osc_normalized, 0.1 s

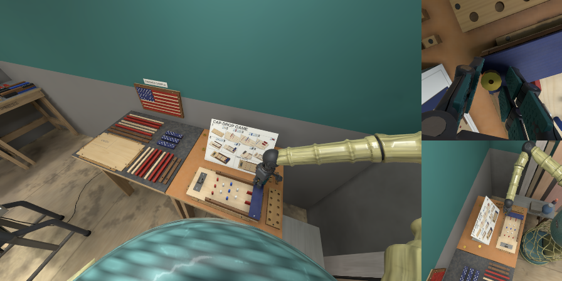R 564 -205 927, 0 0 -100, -68 73 0, 33. Base. Camera 130 12 1683, 69 11 -72, 16 -99 0

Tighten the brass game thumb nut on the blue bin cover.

[0.001, -0.003, -0.002, 0.000, 0.000, 0.000, 0.99, 0.000, 0.000, 0.000]
